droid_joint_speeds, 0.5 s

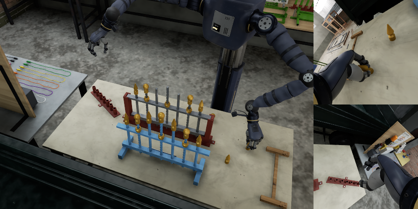R joints 110 55 -113 79 -107 62 -125, 661 -421 424, 0 0 -100, 90 -43 0, 40, tips 15 19 124, 24 74 125, 6 74 125, -10 41 66, -22 40 59. L joints 39 67 -101 105 2 -67 135, 358 422 34, 4 4 -100, -65 -75 -6, 9, tips 15 -36 124, 24 -58 125, 6 -63 126, -9 -40 60, -21 -40 55. Torso joints 851. Base. Camera 1344 648 1252, -51 -48 -71, -68 74 -1

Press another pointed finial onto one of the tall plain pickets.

[-0.01, 0.00, 0.00, -0.01, 0.00, -0.01, 0.00, 0.58, 0.000, 0.000, 0.000, 0.000, 0.000, 0.000, 0.000, 0.000, 0.000, 0.000, 0.000, 0.000, 0.000, 0.000, 0.000, 0.27, 0.14, 0.04, 0.34, 0.16, -0.08, -0.40, 1.00, 0.000, -0.004, -0.003, 0.000, 0.003, 0.001, 0.000, 0.002, -0.002, 0.000, -0.002, -0.005, -0.001, 0.000, -0.006, 0.003, 0.000, 0.000, 0.000]
